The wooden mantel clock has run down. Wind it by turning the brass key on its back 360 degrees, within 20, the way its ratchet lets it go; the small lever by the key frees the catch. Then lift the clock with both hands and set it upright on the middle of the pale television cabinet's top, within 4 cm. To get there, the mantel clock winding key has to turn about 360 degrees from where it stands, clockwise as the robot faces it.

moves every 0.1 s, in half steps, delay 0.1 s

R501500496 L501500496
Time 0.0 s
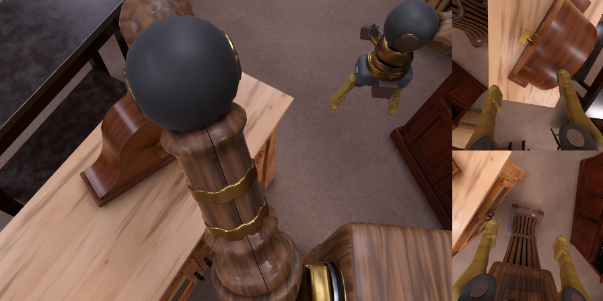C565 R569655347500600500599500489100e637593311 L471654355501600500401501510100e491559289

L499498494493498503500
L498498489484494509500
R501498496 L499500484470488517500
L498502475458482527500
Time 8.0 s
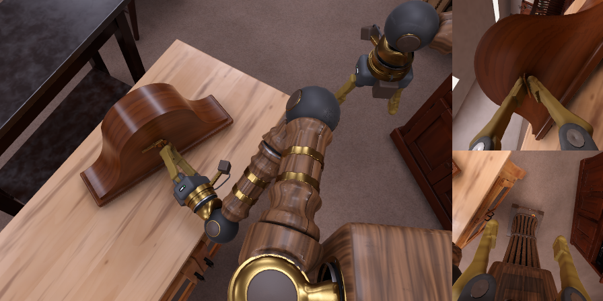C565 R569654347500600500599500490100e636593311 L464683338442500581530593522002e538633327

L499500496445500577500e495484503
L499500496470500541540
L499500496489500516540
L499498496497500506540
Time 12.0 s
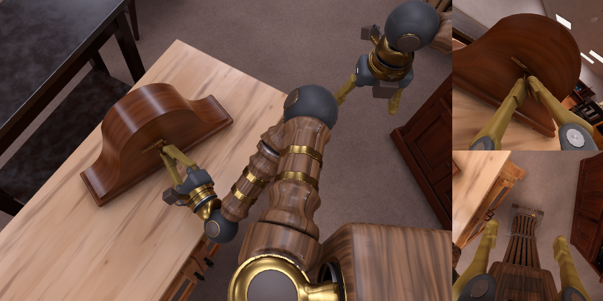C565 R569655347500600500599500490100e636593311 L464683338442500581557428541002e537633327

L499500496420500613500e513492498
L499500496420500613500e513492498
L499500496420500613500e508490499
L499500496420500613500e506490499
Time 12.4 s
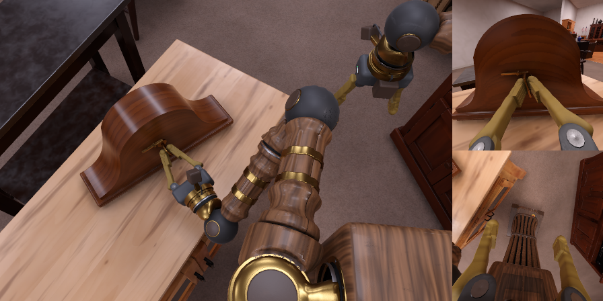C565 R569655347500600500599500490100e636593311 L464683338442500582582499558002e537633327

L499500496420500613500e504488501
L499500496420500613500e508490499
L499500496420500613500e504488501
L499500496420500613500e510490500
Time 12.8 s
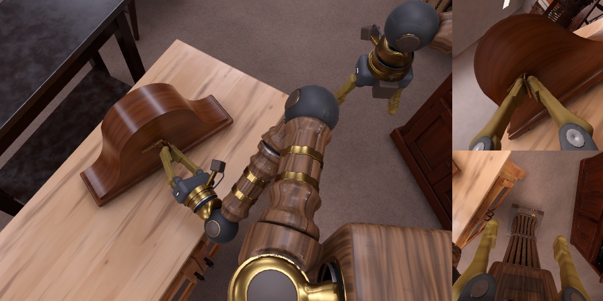C565 R569655347500600500599500490100e636593311 L464683338442500581557571541002e537633327

L499500496420500611500e511492498
L499500496423500606500e511492498
L499500496445500577500
L499500496470500543540
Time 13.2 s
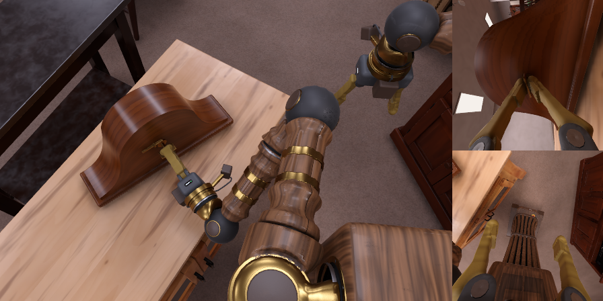C565 R569655347500600500599500489100e637593311 L464683338442500581504600504002e538633327

L499500496489500516540e508488499
L499498496497500504540
L499498496500500500530
hold
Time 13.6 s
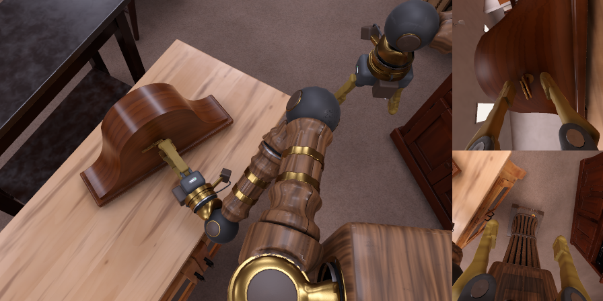C565 R569654347500600500599500489100e637593311 L464683338442500581497600498056e538633327

L499500496500500500500
hold
hold
L513498476500500500540
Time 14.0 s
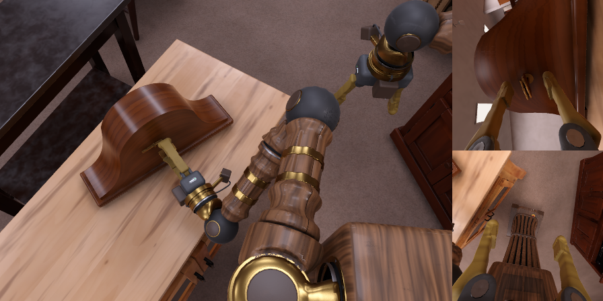C565 R569655347500600500599500490100e637593311 L464683338442500581497600498056e538634327

L526498460500498502540e515496495
L529492453500494510534e513490498
L522482457498486522500e504476501
L517468461495478540500e517472497
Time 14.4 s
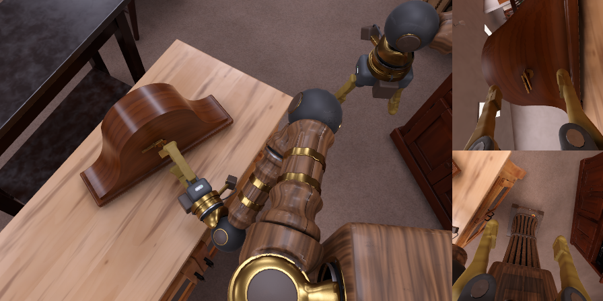C565 R569655347500600500599500490100e636593311 L468682332439497580492600497100e539634327

L516456460492472553500e528474493
L513448462490472565500e539488489
L507442465487476571500e532500490
L501440472483482572500e525516486
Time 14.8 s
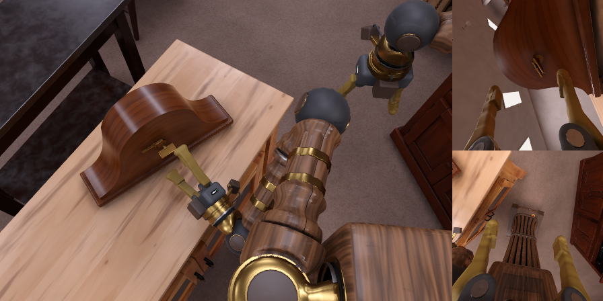C565 R569655347500600500599500490100e636593311 L471674326432480571460591488100e543634325

L496438477480488574500e518522491
L493438482478494573500e507528495
L488438488474500573500e501538494
L483440493471504570500e500548490
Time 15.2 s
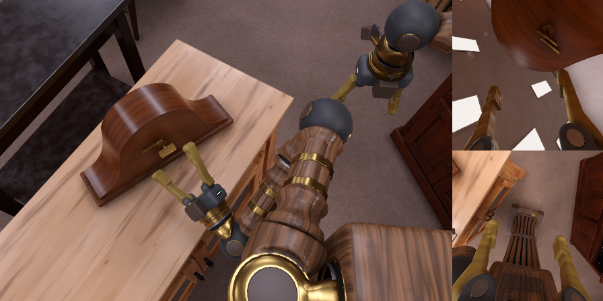C565 R569655347500600500599500489100e636593311 L470664324442461572428565476100e543640324

L482442499469510569500e492556490
L481444503465514567500
L477448506464518562500e472570487
L472450507460522560500e470590474
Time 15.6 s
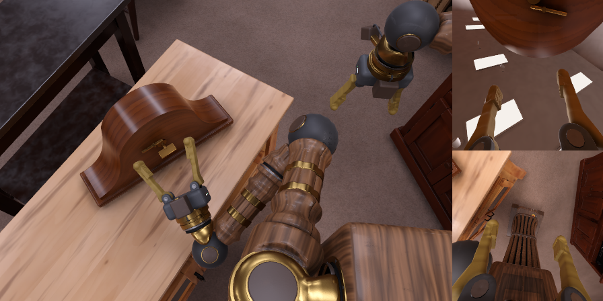C565 R569655347500600500599500489100e637593311 L467654325464458583407526473100e538653323

L472456511459524557500e465612457
L471458513455528555500e450626442
L473462513452528550500e428630428
L473466515449530545500e398628414
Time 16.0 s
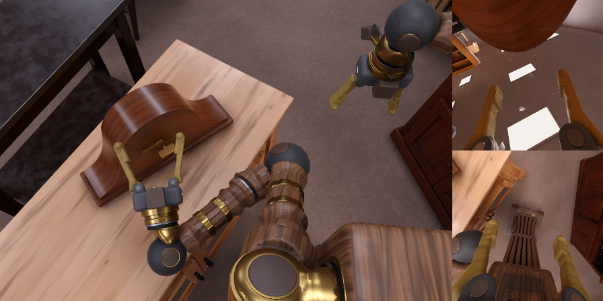C565 R569654347500600500599500489100e637593311 L462647328490473596402489486100e526674314

L472470517447532543500e370614401
L472476521446534539500e345592390
L472482521442534536500e326562384
L474490522439534533500e318530385
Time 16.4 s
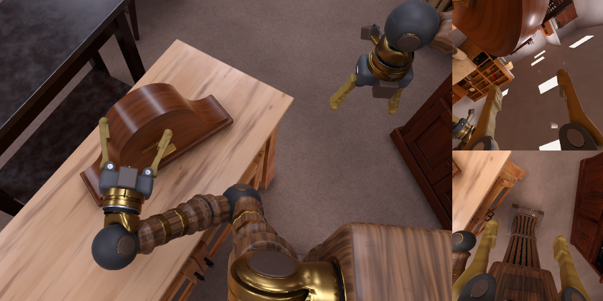C565 R569655347500600500599500490100e637593311 L457642332511505599407464512100e499691297

L474494522438532529500e315494388
L474498522436530527500e320460397
L472502521434530524500e330430409
L472506521433528522500e342404418
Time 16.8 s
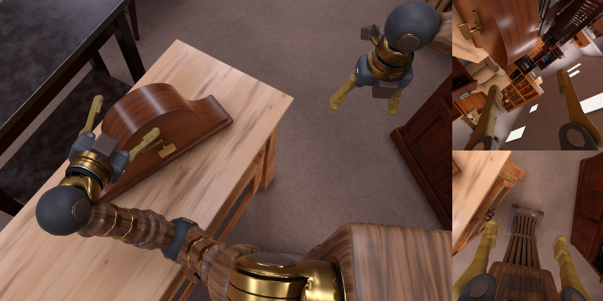C565 R569655347500600500599500490100e637593311 L453642336525543587420459543100e467686279

L472512519431526520500e353380424
L474518520432524518500e367358429
L476522520430522515500e381334441
L480528519430520515500e399308455
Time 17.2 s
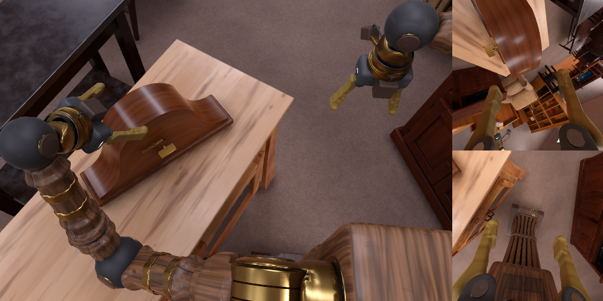C565 R569655347500600500599500490100e637593311 L449645341530576558433473570100e444666267

L485532516430518515500e421290475
L488532510441512513500e448300494
L491526506453508510500e472324511
L493514503473504505500e487372514
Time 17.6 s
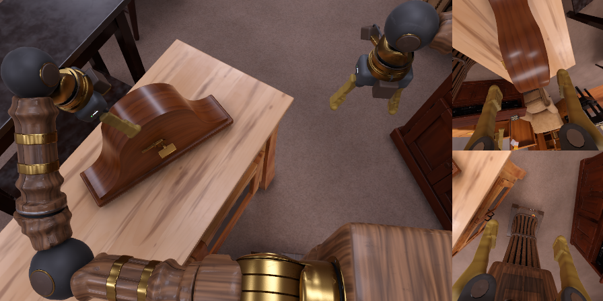C565 R569655347500600500599500489100e637593311 L447651344526594523442496581100e434638263

L498504500
hold
hold
hold
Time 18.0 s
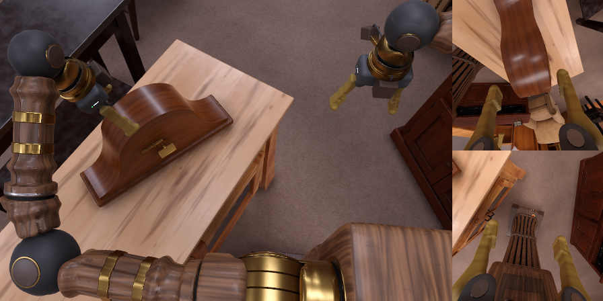C565 R569655347500600500599500490100e637593311 L446651345525595518442500581100e434633264

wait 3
L503498492
hold
hold
R492504490497506504500 L509514498
R484512485492512509500 L511530504
R471524478487522516500 L515540507500500498500
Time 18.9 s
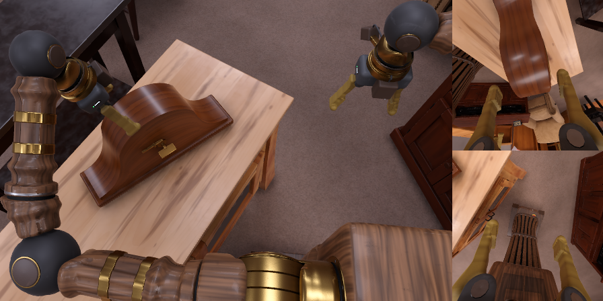C565 R568655346498600498599501487100e636594312 L447653345525595518442500581100e434633264

R464530473481528523500 L513538505
R461536470479532527500 L512532500
R459538470476534528500 L509524496
R460540472477534526500 L507516495
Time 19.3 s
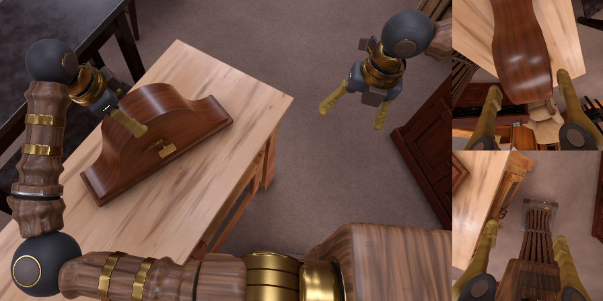C565 R562661342484598489594512469100e639600314 L449659347525595518441500581100e434634263

R460540474477536526500 L505508495500502500460e498448512
R461540479477536526500 L503502492500502500460e498446512
R461540479476536528500 L503498492500502500460e497444514
R462540483478534529500 L507492497497500506460e502434523
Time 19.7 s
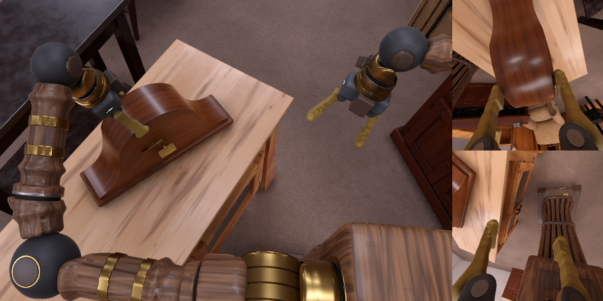C565 R555668339466592481583520449100e642607316 L449661347525595518442500581090e433633262

R462540485478534529500 L512486502494500511490e504418533
R462540487479534527500 L513480505492500511490e503416539
R461540491477536526500 L515478505494502509490
R461540493476536528500 L512478500497508504500
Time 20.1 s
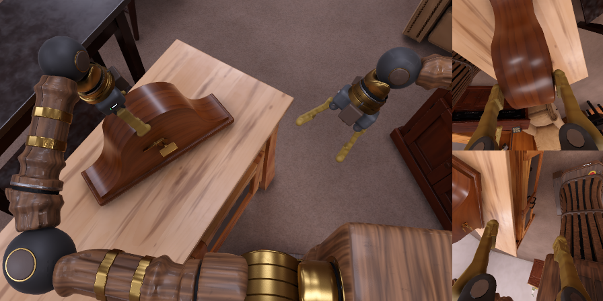C565 R548675337448583478568524431100e645617317 L450660349520597514441500581090e433628264

R459540492476536528500 L509480494500514502500
R458540494478536529500 L506482491502524500500
R456538498479536527500 L504484489500534498500
R453538501479536527500 L505484487500542498500e509452538
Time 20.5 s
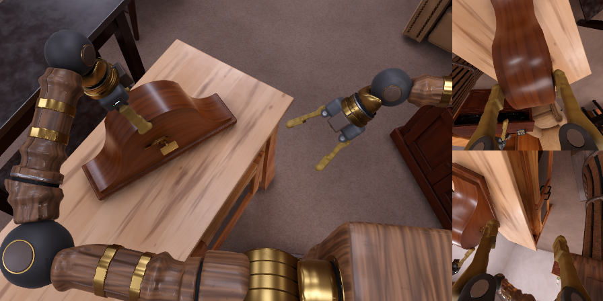C565 R540683337430568481545523414100e647627317 L451660349521597511453500588090e434625265

R451536503479534527500 L505482487500544498500e509454540
R448536507479534527500 L506482489500546500500
R444532508478536529500 L508484489500546500500
R439532511478536529500 L508486489500546500500
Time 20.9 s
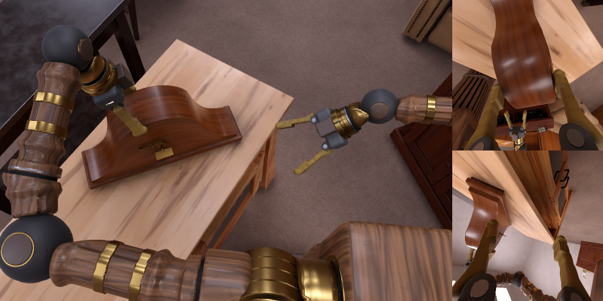C565 R532689339418556487527517405100e645638317 L452660349523597506475500597090e434623267

R436532515478536529500 L508486489500544500500
R432530518479536527500 L506486489500544500500
R429528519479534527500 L506486489498542500500
R438520517482530521500 L506484491498536500500
